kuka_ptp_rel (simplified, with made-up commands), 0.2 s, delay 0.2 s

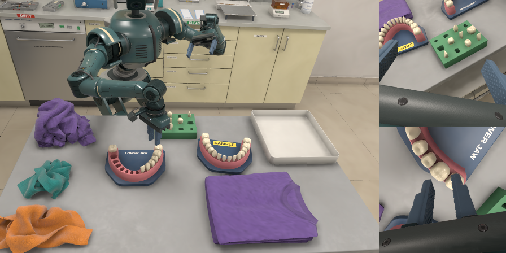R joints 91 54 -78 74 -93 102 115, 531 -386 136, 0 -1 -100, -100 8 0, 24. L joints 52 45 -21 136 -92 73 -17, 372 73 275, 36 -82 -44, -90 -18 -39, 110. Torso joints 318. Base. Camera 1112 -986 870, -45 64 -62, 77 63 8

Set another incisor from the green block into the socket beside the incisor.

R: PTP_REL {A1 -0.46, A2 -2.52, A3 0.43, A4 5.59, A5 1.06, A6 0.22, A7 0.90}
